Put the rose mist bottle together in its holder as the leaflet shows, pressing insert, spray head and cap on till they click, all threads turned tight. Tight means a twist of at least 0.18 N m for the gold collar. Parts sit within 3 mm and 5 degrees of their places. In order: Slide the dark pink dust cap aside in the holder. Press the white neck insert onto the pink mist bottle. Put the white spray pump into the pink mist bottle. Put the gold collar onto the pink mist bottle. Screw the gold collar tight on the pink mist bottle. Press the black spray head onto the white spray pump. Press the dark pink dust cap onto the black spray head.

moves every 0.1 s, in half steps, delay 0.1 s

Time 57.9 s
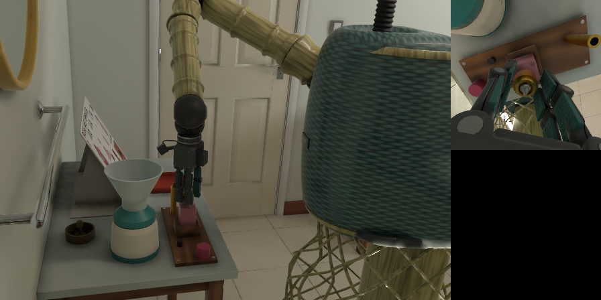C521 R479640523500600500536500593045e472515622

hold
hold
R501482498
R502460496
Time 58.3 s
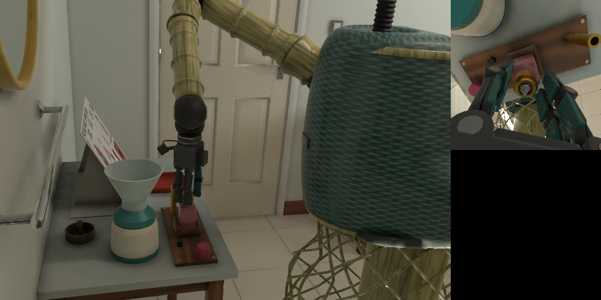C521 R479640523500600500536500593045e472514622

R501438487e519468507
R503432470500500500489e514466493
R502464439e489480447
R503512413501500498484e463502404
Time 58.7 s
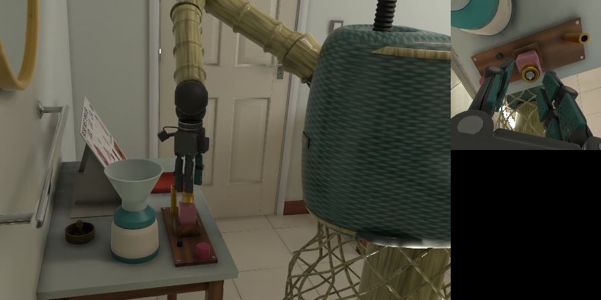C521 R480627518499600500536501593045e474507618

R505558414e450528393
R503582435500500500500e452546409
R503592466e459556432
R501590487e467554456
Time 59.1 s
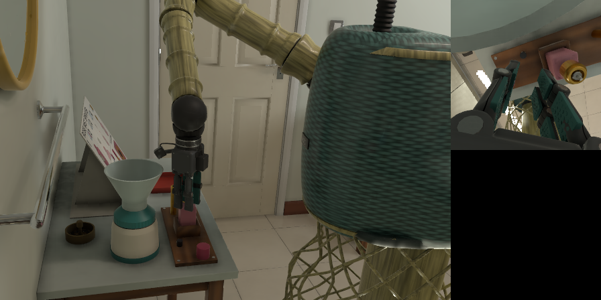C521 R480638503500600501536499593029e466513601

R502574496e477546474
R503550499e484532486
R502524501
hold
